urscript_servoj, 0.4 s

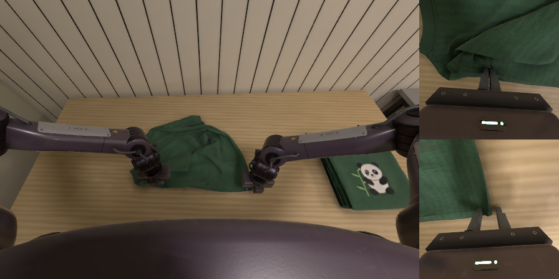R joints 76 40 -124 107 -50 -22 -28, 338 -173 14, 0 0 -100, 1 -100 0, 32. L joints 79 43 -125 105 -51 -18 -32, 362 201 25, 0 0 -100, -1 -100 0, 2. Torso joints 840. Base. Head 0 58. Camera 124 0 736, 53 0 -85, 0 -100 0
servoj([1.3246, 0.6956, -2.1709, 1.8618, -0.8680, -0.3857, -0.4955]) # right
rq_move(181) # right
servoj([1.3778, 0.7544, -2.1736, 1.8377, -0.8839, -0.3198, -0.5658]) # left
rq_move(250) # left
set_torso([0.840])
set_base([0.000, 0.000, 0.0000])
set_head([-0.0025, 1.0119])

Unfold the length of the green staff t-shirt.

servoj([1.3162, 0.6738, -2.1658, 1.8494, -0.8767, -0.3882, -0.4811]) # right
rq_move(199) # right
servoj([1.3776, 0.7537, -2.1733, 1.8361, -0.8844, -0.3187, -0.5655]) # left
rq_move(255) # left
set_base([0.000, 0.000, -0.0004])
set_head([-0.0050, 1.0109])
